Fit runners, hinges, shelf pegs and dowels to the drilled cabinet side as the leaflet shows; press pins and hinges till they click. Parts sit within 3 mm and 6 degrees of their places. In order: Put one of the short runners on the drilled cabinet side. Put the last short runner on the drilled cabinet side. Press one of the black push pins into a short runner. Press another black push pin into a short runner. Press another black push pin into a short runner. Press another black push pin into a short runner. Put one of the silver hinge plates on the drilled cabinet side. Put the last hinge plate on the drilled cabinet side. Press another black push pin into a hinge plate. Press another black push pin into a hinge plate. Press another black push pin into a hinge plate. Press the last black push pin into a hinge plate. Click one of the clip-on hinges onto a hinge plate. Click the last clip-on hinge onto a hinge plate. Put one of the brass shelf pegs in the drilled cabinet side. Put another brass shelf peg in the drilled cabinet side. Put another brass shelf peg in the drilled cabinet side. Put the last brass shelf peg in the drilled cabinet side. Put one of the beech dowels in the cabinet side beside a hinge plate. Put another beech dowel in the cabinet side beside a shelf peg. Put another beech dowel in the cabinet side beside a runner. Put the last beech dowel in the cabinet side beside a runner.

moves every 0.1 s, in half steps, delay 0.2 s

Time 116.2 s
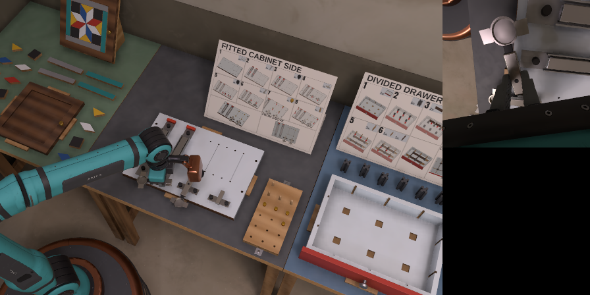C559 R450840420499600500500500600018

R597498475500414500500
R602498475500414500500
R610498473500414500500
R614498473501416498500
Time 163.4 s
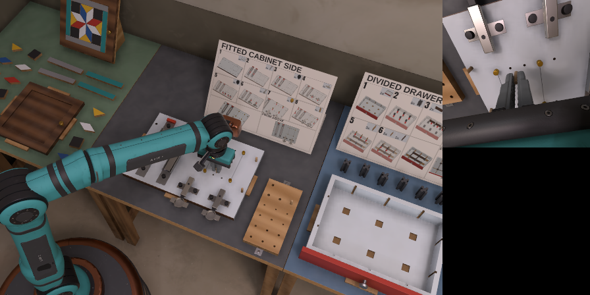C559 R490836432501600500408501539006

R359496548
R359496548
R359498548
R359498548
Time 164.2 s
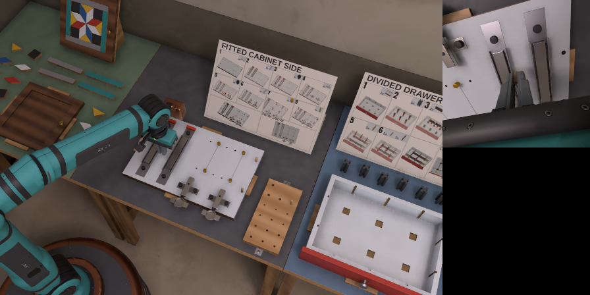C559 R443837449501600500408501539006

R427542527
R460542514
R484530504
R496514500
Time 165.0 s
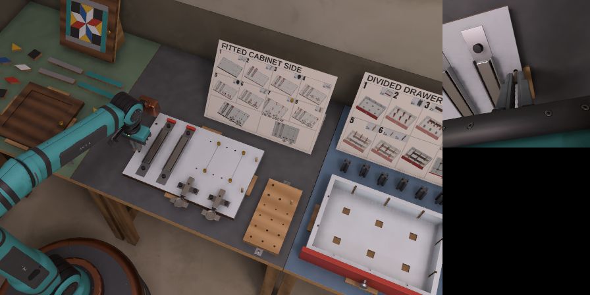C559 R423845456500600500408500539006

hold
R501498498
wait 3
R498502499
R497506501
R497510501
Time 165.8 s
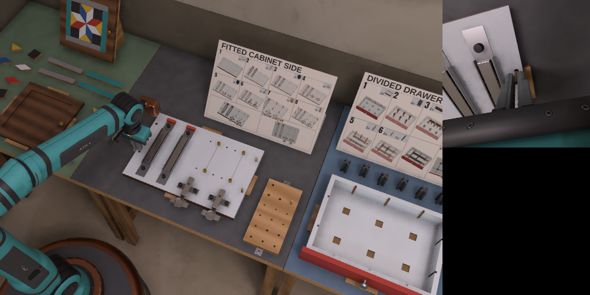C559 R423845456500600500408500539006

R498510499
R499512497
R499514497
R498516499
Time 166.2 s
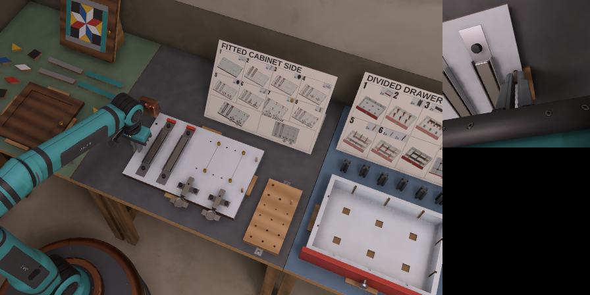C559 R423846457500600500408500539006

R498516499
hold
hold
hold
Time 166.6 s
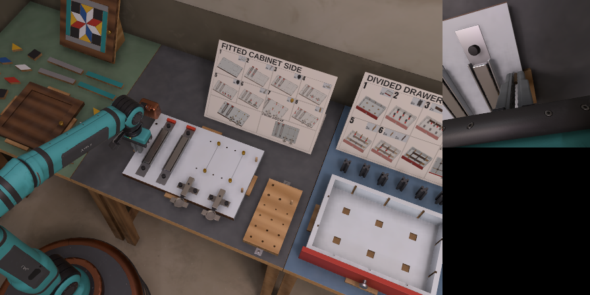C559 R423849456500600500408500539006

R498502499500500500510
R498494499
R498474499
R507448495
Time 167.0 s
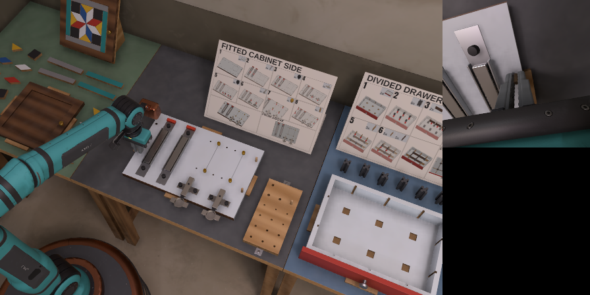C559 R423849456500600500408500539016

R539442483
R580450470500500500503
R612472458
R626486453
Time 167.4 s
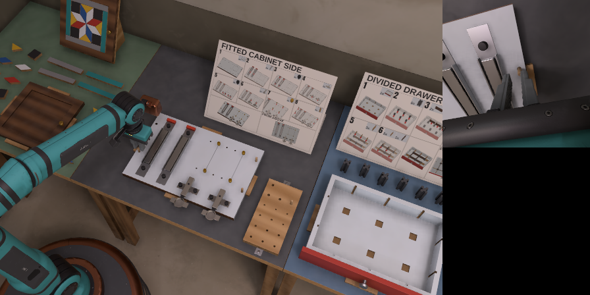C559 R426842455500600500408500539019

R630496450
R631498448
R631498448
R630498450
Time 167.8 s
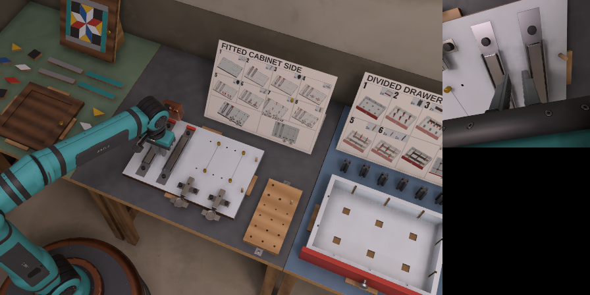C559 R446840448499600500408499539019

R632498451
R632498451
R633498449
R631498448
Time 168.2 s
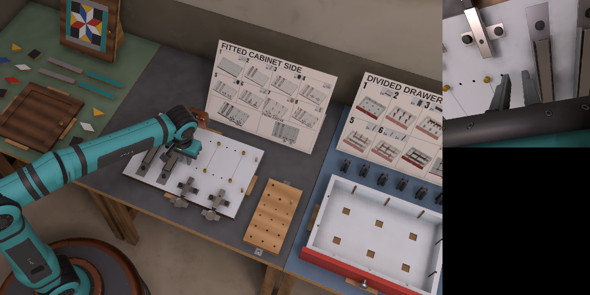C559 R468840440499600500408499539019

R630500450
R630498450
R630500450
R630498450
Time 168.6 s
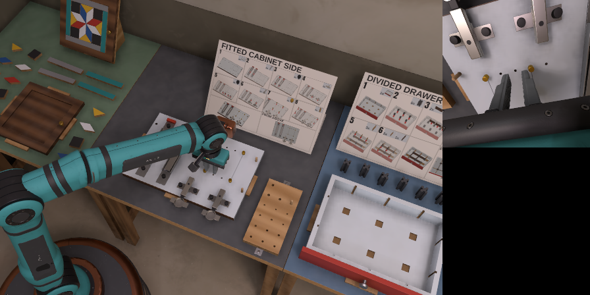C559 R490840431499600500408499539019

R630498450
R632498451
R630498450
R630498450
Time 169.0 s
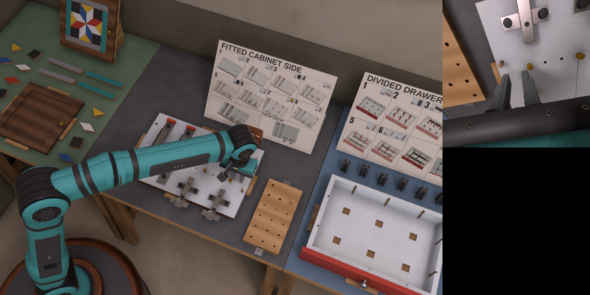C559 R513840423499600500408499539019

R629498452
R627498451
R621500454
R607502458
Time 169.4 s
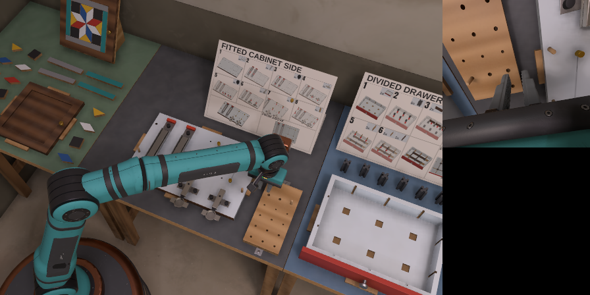C559 R535840415499600500408499539019

R581506468
R554510478
R528508488
hold
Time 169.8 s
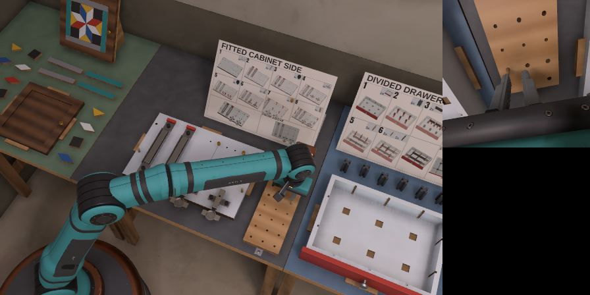C559 R552841408499600500408499539019

hold
R498496499
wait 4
R497496498
hold
hold
R497510498
R499526497
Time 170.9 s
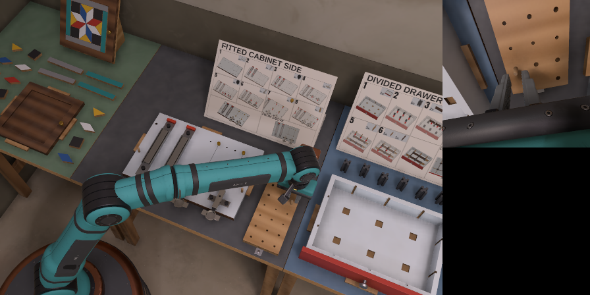C559 R555842407500600500408500539019

R499534497
R499532497
R497522498
R497510498
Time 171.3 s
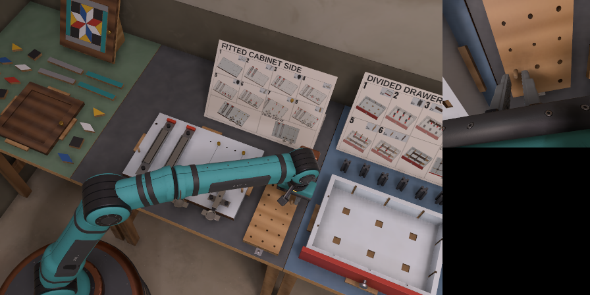C559 R555846407500600500408500539019

hold
hold
R498498499500500500481
hold
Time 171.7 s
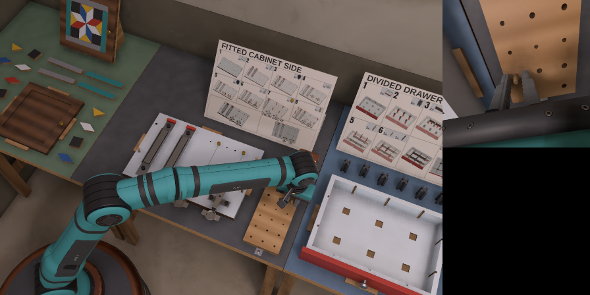C559 R555849407500600500408500539019

hold
hold
R497492498
R497470498
R492444502
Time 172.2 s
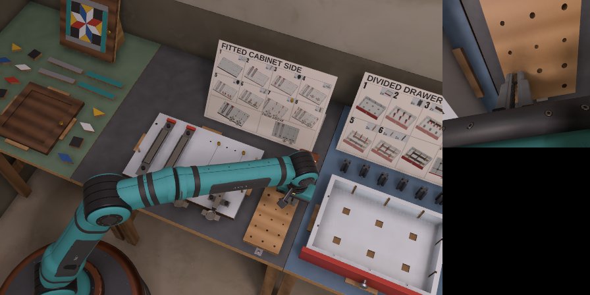C559 R555849407500600500408500539006

R463426520
R429428543
R399450564
R384472574
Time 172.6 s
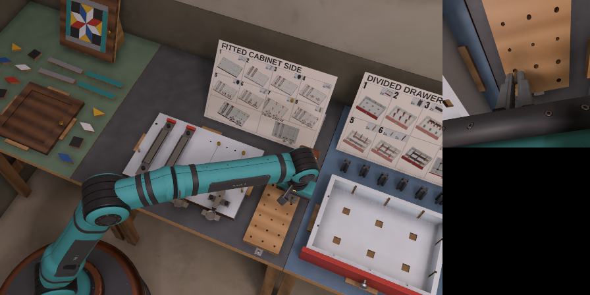C559 R553842408500600500408500539006

R377490577
R375496578
R375496578
R374496580
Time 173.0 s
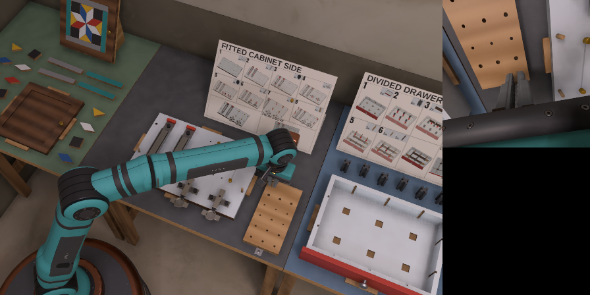C559 R536836420500600499408500539006

R375496578
R375498578
R375498578
R374496580
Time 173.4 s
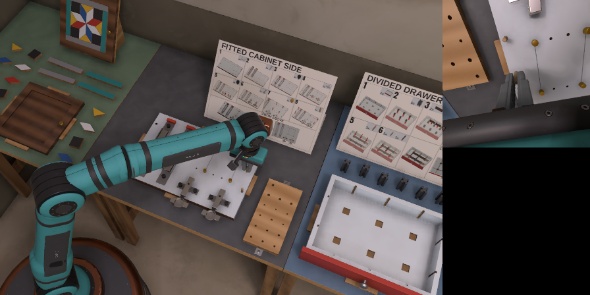C559 R515836433500600499408500539006

R374496580
R374496580
R376496579
R376498579
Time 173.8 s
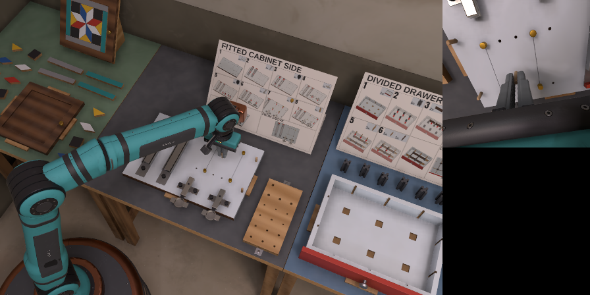C559 R495836447500600499408500539006

R376496579
R374496580
R374496580
R374496580
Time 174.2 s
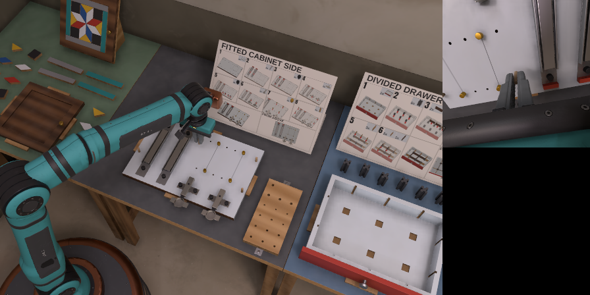C559 R474837460500600499408501539006

R375498581
R376500579
R386514570
R402530562
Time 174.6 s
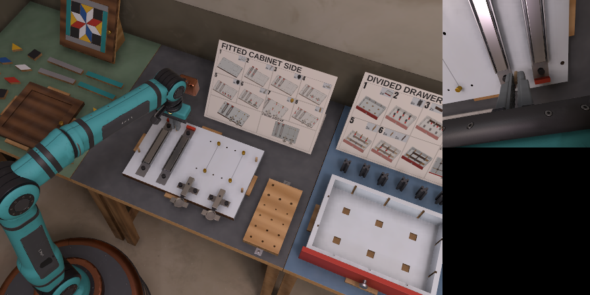C559 R454836474500600499408501539006

R435542541
R464544523
R487530506
hold
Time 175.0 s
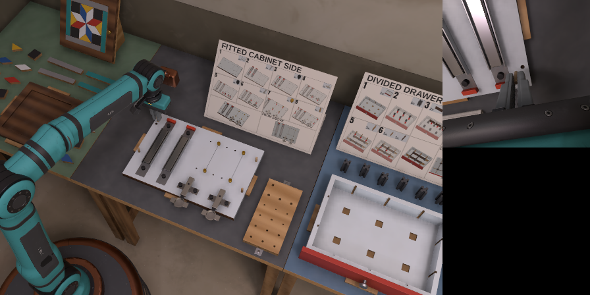C559 R437841485500600499408500539006

R498502499
hold
hold
R498502499
R498504499
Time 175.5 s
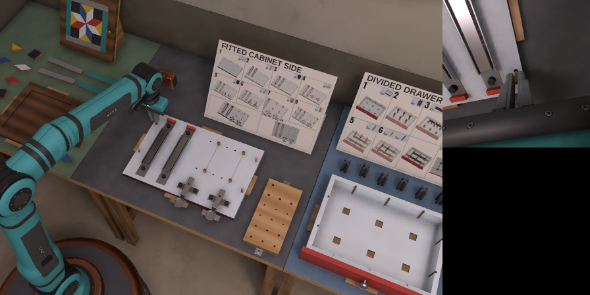C559 R435845486500600500408500539006

R498508499
R498510499
R498512499
R498514499
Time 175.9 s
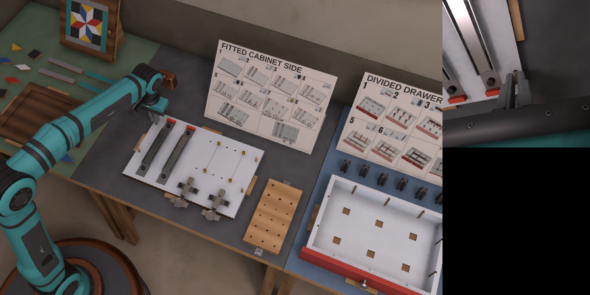C559 R435846486500600500408500539006

R498516499
R498514499
R498510499
hold
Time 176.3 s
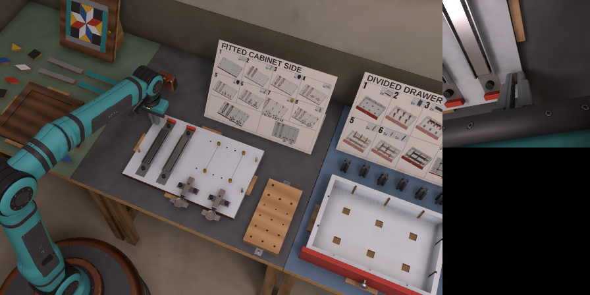C559 R435849486500600500408500539006

hold
R498502499500500500510
R498494499
R498470499
R499440497
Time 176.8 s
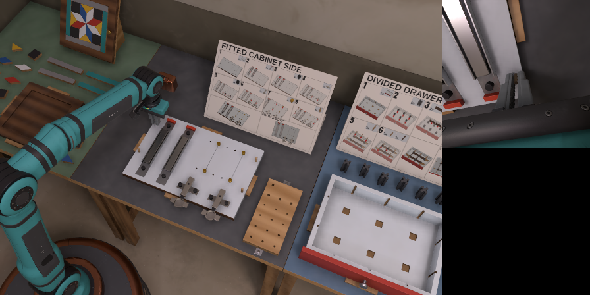C559 R435849486500600500408500539016

R502410489
R503394483501500498540
R503404474500500500540
R504426470500500500540
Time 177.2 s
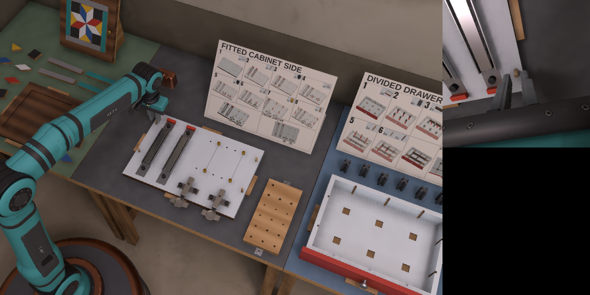C559 R436842486500600500408500539016

R507442465500500500523
R509446461
R507452465
R504462472
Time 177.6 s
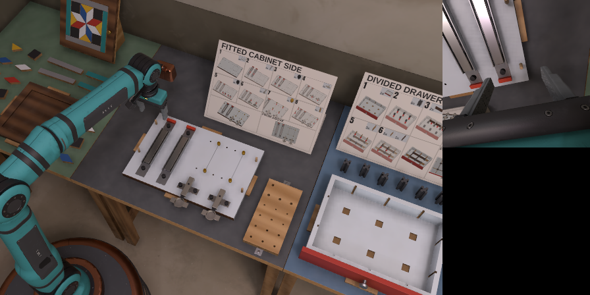C559 R436828482500600500408500539079

R502478485
hold
hold
hold
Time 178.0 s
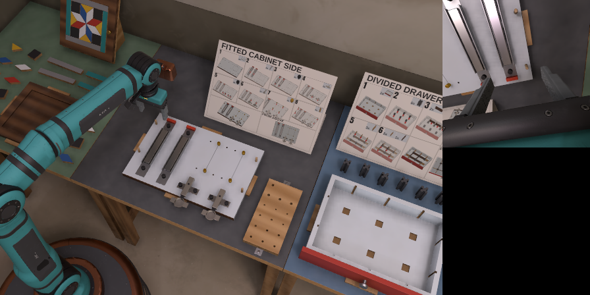C559 R438822477500600500408500539079

hold
hold
hold
hold
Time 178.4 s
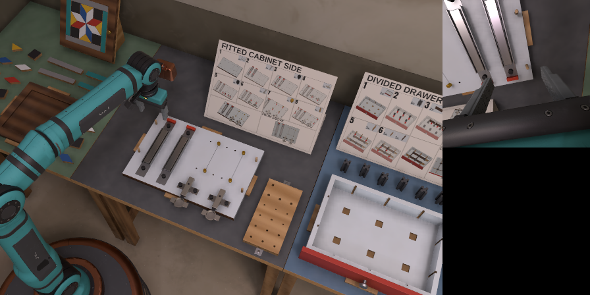C559 R438822477500600500408500539079

hold
hold
hold
hold
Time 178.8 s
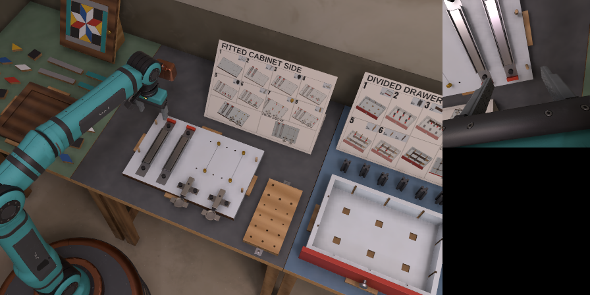C559 R438822477500600500408500539079

done
